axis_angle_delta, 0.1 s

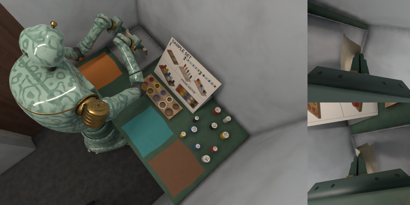R 562 9 177, 63 -7 -77, -77 7 -64, 2. L 577 201 179, 64 -5 -77, 77 -8 64, 2. Base. Camera 91 -579 1164, 24 24 -94, 70 -71 -1

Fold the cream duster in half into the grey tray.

right position: 0.2 0.0 0.0; gripper: 0.3
left position: 0.2 0.0 0.0; rotation: 0.16 -0.91 0.39 0.1; gripper: 0.1
